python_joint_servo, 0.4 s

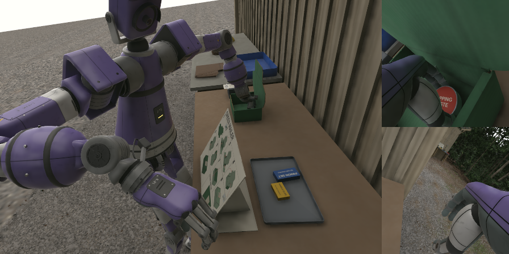R joints 56 89 -49 125 54 -41 43, 451 -324 1134, 30 4 -95, 94 14 31, 46, tips 15 17 124, 21 78 126, 4 78 125, -13 78 121. L joints 45 88 -109 83 28 -37 151, 120 663 801, 1 0 -100, 8 -100 0, 52, tips 15 -13 125, 21 -79 125, 4 -82 125, -13 -76 122. Torso joints 531. Base. Camera 642 -516 1532, -56 64 -53, 80 59 -13
right.servo_j([0.976, 1.561, -0.863, 2.178, 0.937, -0.721, 0.757])
right.gripper.move(0.046)
right.move_thumb(0.015, 0.017, 0.124)
right.move_index(0.021, 0.078, 0.126)
right.move_middle(0.004, 0.078, 0.125)
right.move_ring(-0.013, 0.078, 0.121)
left.servo_j([0.793, 1.536, -1.900, 1.452, 0.487, -0.642, 2.635])
left.gripper.move(0.052)
left.move_thumb(0.015, -0.013, 0.125)
left.move_index(0.021, -0.079, 0.125)
left.move_middle(0.004, -0.082, 0.125)
left.move_ring(-0.013, -0.076, 0.122)
torso.move(0.531)
base.move(0.000, 0.000, 0.000)

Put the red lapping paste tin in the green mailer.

right.move_middle(0.004, 0.078, 0.126)
right.move_ring(-0.013, 0.078, 0.122)
left.servo_j([0.789, 1.528, -1.901, 1.445, 0.483, -0.643, 2.644])
left.gripper.move(0.057)
left.move_thumb(0.014, -0.010, 0.125)
left.move_index(0.021, -0.081, 0.125)
left.move_middle(0.004, -0.084, 0.125)
left.move_ring(-0.013, -0.080, 0.122)
